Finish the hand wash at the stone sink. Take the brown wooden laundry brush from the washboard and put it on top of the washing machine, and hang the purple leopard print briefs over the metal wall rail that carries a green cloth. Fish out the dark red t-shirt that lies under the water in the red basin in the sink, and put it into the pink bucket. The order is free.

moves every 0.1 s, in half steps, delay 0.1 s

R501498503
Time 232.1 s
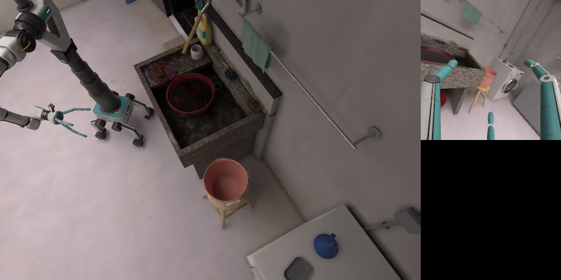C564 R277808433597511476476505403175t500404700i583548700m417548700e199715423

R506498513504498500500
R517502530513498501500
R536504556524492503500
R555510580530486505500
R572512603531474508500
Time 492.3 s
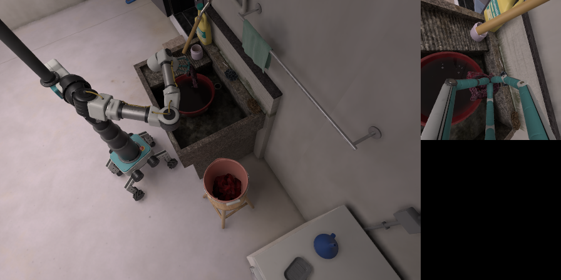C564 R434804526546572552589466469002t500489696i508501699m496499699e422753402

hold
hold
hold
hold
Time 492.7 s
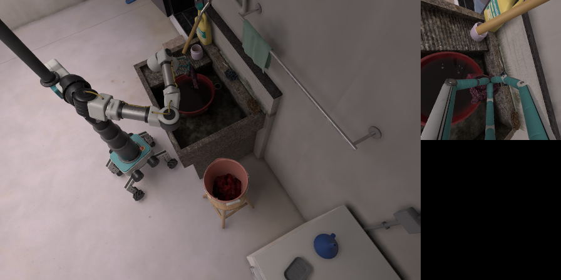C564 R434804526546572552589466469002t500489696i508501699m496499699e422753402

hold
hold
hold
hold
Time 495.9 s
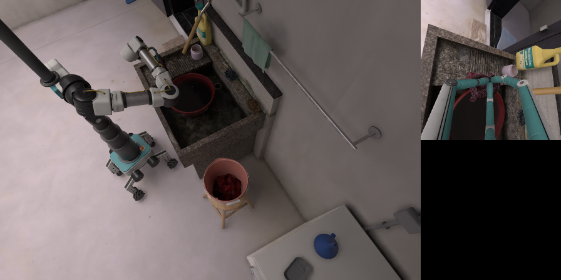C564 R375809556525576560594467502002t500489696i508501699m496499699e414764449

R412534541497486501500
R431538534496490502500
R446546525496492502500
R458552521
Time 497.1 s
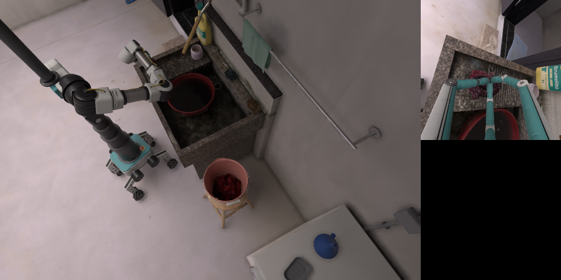C564 R361834570519579558595470511002t500489696i508501699m496499699e404775459

R544546524501504498500
R546546525
R546544525501504498500
R546542525500504500500
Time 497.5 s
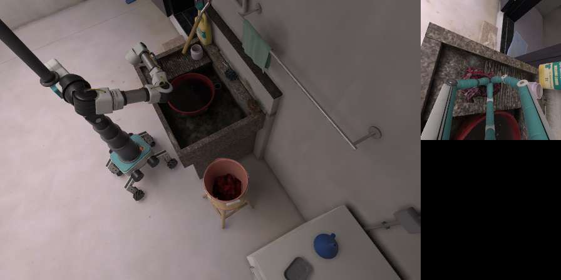C564 R369842574520579558595469509002t500489696i508501699m496499699e404776458

R546538525500504500500
R544534524500504500500
R544530524
R544526524500504500500
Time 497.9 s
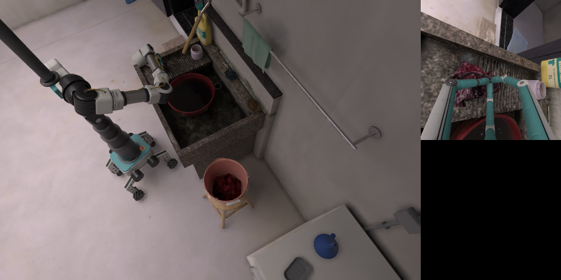C564 R376848578521579558595469507002t500489696i508501699m496499699e403778458

R546524525
R545524526501504498500
R546524525501504498500
R544522524
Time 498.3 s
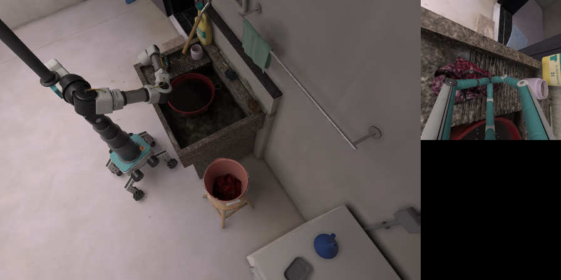C564 R384853582522579557595469505002t500489696i508501699m496499699e402778460

R543520522500504500500
R538518519500504500500
R525512513
hold
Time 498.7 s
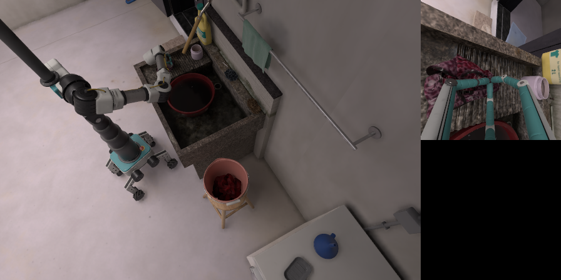C564 R392857586524579557595469503002t500489696i508501699m496499699e401778462

hold
hold
hold
R497500501m548475466
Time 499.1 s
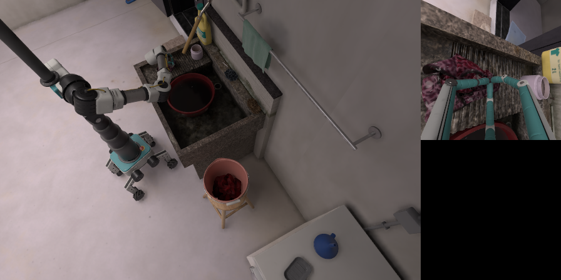C564 R393857586524579557595469503002t500489696i508501699m496499699e401778462

Rt500525489i457479473m540480473
R497502501t500506497i483493490m514495490
Rt500488503i509508499m487510499
Rt500483504i516512500m480514501
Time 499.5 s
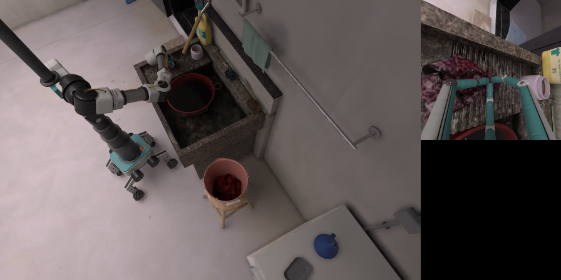C564 R393858586524579557595469503004t500489695i508502698m495500698e400778462

R498496499t500482504i518513502m478516503
R498492499t500493501i510506501m489507501
R498488499t500499500i502501500m498501500
R497488501t500502500i499499500m502498500
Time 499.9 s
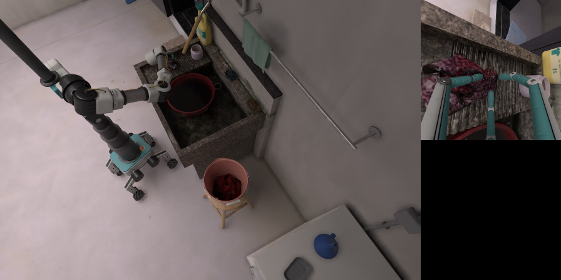C564 R393857586524579557595469503046t500471700i525515699m474515699e401778462

hold
hold
hold
hold
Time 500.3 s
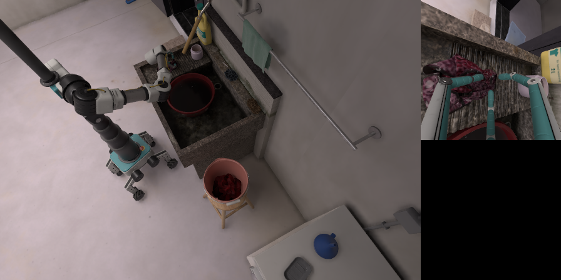C564 R393856586524579557595469503042t500473700i524514699m476513699e401778462

hold
R497482501
R497464498
R495446497497500501500
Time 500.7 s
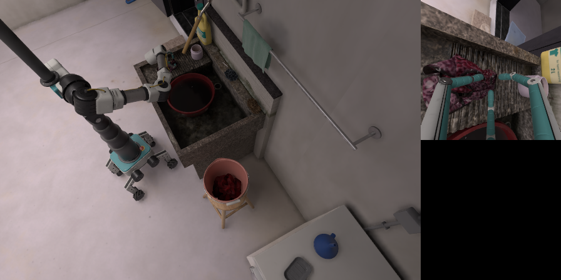C564 R392855586524579557595469503042t500473700i524514699m476513699e401777462

R488440490493502503500
R475440479487506506500
R459444467479510510500
R440450450469516516500
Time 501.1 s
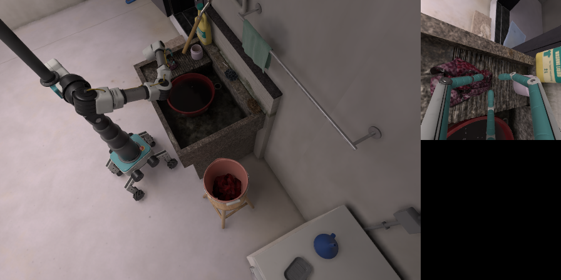C564 R391846584523581553596471502042t500473700i524514699m476513699e404772463

R426454438461518520500e488480533
R423462434458518521500
R430468439461516520500
R446476451469514516500
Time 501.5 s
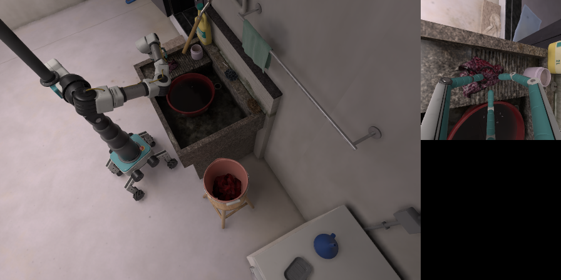C564 R379841573518592534598482498042t500473700i524514699m476513699e402769468

R460482465478510512500
R477490480486506507500
hold
hold
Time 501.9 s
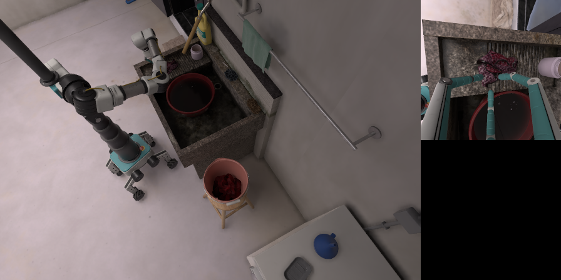C564 R373838567513597521599488494042t500473700i524514699m476513699e400768471

hold
hold
R501508498496506502500
R506520494491510506500t500510497i488493496m513493496
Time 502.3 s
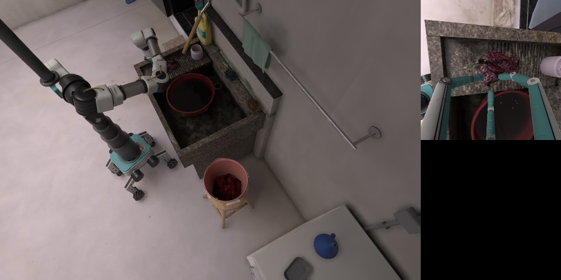C564 R373838567513597520599488494042t500473700i524514699m476513699e400768471

R514536493482518513500t500502500i499499500m502499500
R518548490477522518500t500506499i493496499m507496499
R518562490477524518500t500498501i503502502m496502502
R515568491480520516500t500498501m497502501
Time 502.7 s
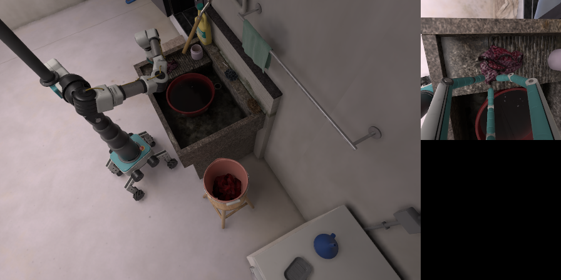C564 R375844565507599510599494485027t500479698i517510698m484509698e397770473

R512564493486514510500
R505550496
R501530498
hold
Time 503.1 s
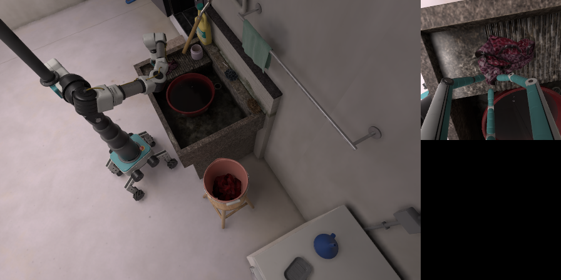C564 R377855563501600501598499478035t500476700i520512699m480512699e394773475

hold
hold
hold
R497500501
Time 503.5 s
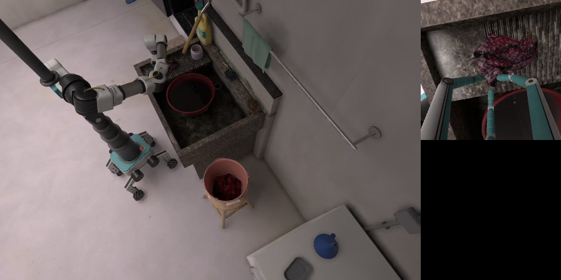C564 R377856563501600502598499478035t500476700i520512699m480512699e394774475

R497504501
R497510501
R497512501
R497514501
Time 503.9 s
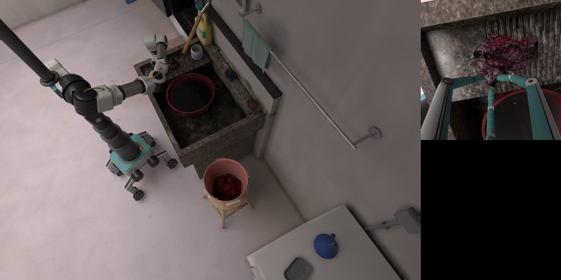C564 R377857563501600502598499478035t500476700i520512699m480512699e393774475

R497514501
R497514501
R497512501
R497512501
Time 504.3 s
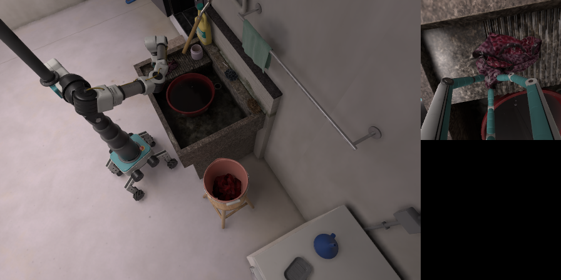C564 R377859563501600502598499478035t500476700i520512699m480512699e392775475

R498512499
R498514499
R498514499
R497514501
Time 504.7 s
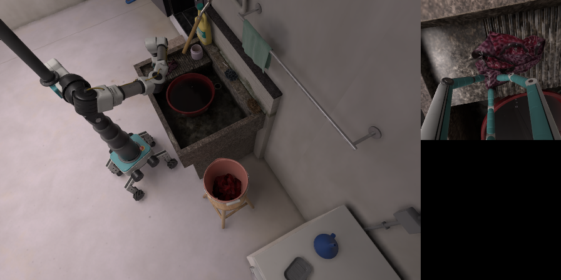C564 R377862563501600502598499478035t500476700i520512699m480512699e392776475

R497512501
R498498499
hold
hold
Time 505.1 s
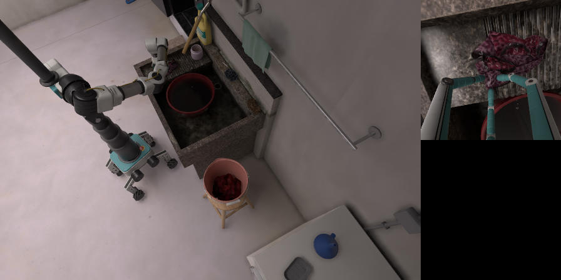C564 R377862563501600502598499478034t500477699i520512699m479512699e392776475

hold
hold
hold
R497500501t500504500i497498500m503498500
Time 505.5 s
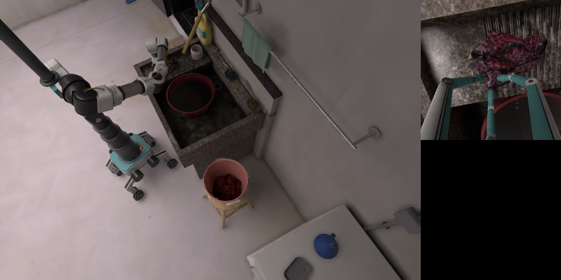C564 R377862563501600502598499478035t500477699i520512699m479512699e392776475

R497504501i496498500m504498500
R497508501t500505500i496498500m504498500
Rt500504500i496498500m504498500
Rt500504500i496498500m504498500
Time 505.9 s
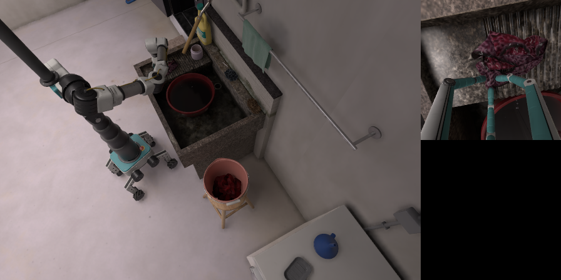C564 R376862564501600502598499478025t500482699i516510699m483510699e391776475

R501504498t500504500i496498500m503498500
Ri496498500m503498500
Rt500503501i496497500m503498501
R498506499t500503501i496497500m503498501
